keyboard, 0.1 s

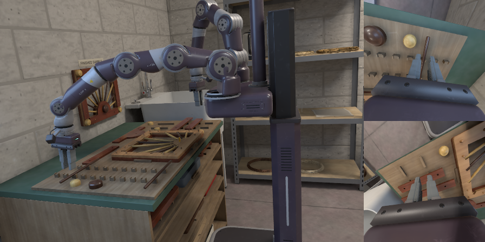R 67 279 1597, 0 100 -1, -56 -1 -83, 17. L -455 360 1019, -9 100 4, -94 -10 33, 21. Base. Camera 435, -2 22 97, 99 10 0

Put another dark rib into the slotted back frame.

-
